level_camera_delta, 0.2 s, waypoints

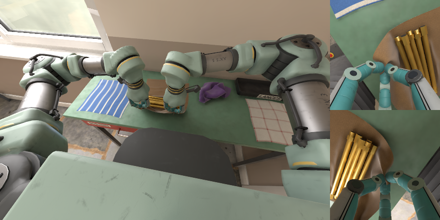R 43 428 292, 3 99 10, -24 10 -97, 0, tips 0 -6 147, 10 3 147, -5 3 146. L -107 428 318, 0 99 10, 6 -10 99, 0, tips 0 6 147, 10 -4 146, -5 -3 147. Base. Head 10 56. Camera 1247, 0 83 56, 100 0 0

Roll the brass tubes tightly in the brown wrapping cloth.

R504488521495500501543t500530477i463481466m534480466 L503488521495500500543t500469477i465519468m535520465
